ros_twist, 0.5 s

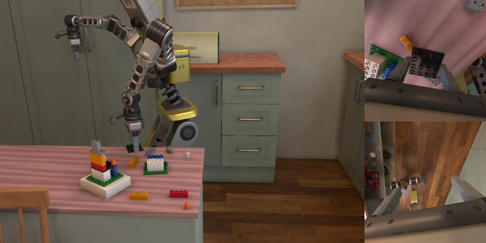R 389 -309 304, 0 0 -100, 0 -100 0, 110. L 233 373 64, 0 0 -100, 0 -100 0, 63. Base. Camera 484 1821 725, -28 -89 -36, -95 31 -3

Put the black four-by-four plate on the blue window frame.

right_twist: {linear: {x: 0.000, y: 0.000, z: 0.000}, angular: {x: 0.00, y: 0.00, z: 0.00}}
right_gripper: {position: 0.110}
left_twist: {linear: {x: -0.097, y: 0.179, z: 0.041}, angular: {x: -0.01, y: -0.01, z: -0.45}}
left_gripper: {position: 0.053}
cmd_vel: {linear: {x: 0.000, y: 0.000}, angular: {z: 0.000}}
